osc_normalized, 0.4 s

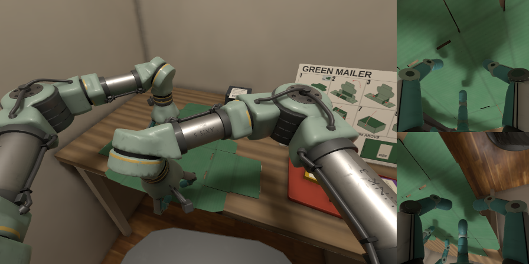R 365 124 835, 34 -5 -94, -33 93 -17, 41, tips 0 -29 133, 24 14 132, -25 14 133. L 568 193 839, 0 0 -100, 99 -15 0, 82, tips 0 49 146, 42 -24 146, -43 -24 146. Base. Head 8 38. Camera 113 15 1249, 77 11 -63, 14 -99 0

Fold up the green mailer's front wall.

[-0.010, -0.008, 0.006, 0.000, 0.000, 0.000, 0.42, 0.000, 0.000, 0.000, 0.000, 0.000, 0.000, 0.000, 0.000, 0.000, -0.010, -0.008, 0.009, 0.001, -0.002, 0.000, -0.15, 0.000, 0.000, 0.000, 0.000, 0.000, 0.000, 0.000, 0.000, 0.000, 0.000, 0.000, -0.002, 0.000, 0.000]
